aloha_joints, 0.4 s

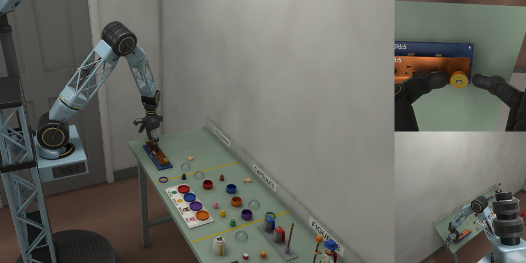R joints 7 36 32 122 146 -31 139, 568 189 35, -1 2 -100, -1 100 2, 37, tips 0 -31 158, 30 122 160, 0 29 160, -30 122 160. Torso joints 461. Base. Camera 14 -1658 1138, 36 80 -47, 92 -40 2
[0.116, 0.620, 0.557, 2.130, 2.552, -0.544, 2.434, 0.24, 0.000, -0.031, 0.158, 0.030, 0.122, 0.160, 0.000, 0.029, 0.160, -0.030, 0.122, 0.160, 0.461, 0.000, 0.000, 0.000]

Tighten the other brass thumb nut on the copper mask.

[0.133, 0.600, 0.579, 2.129, 2.572, -0.566, 2.418, 0.24, 0.000, -0.031, 0.158, 0.030, 0.124, 0.157, 0.000, 0.029, 0.160, -0.030, 0.125, 0.156, 0.461, 0.000, 0.000, 0.000]
